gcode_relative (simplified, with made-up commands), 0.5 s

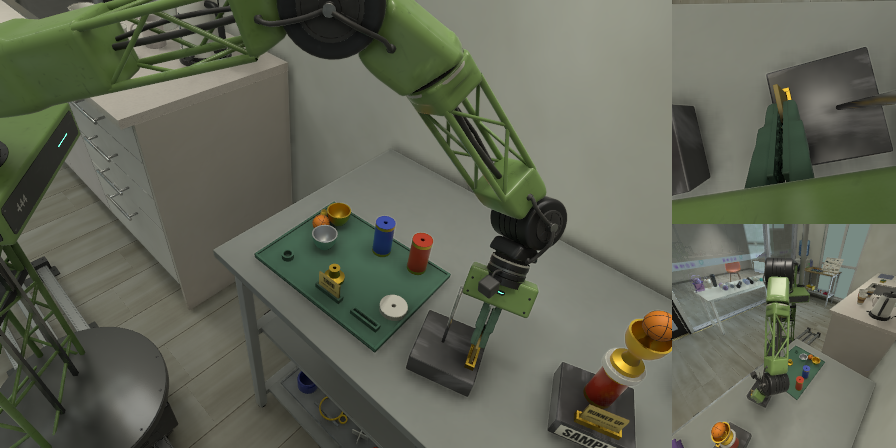R 958 -301 84, -30 -46 -83, -84 55 0, 3. Base. Camera 643 -708 766, 10 73 -67, 99 -10 4

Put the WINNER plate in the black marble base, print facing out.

G91 G1 X-0.3 Y-0.3 Z-10.1 A0.0 B0.0 C0.0 S0.0
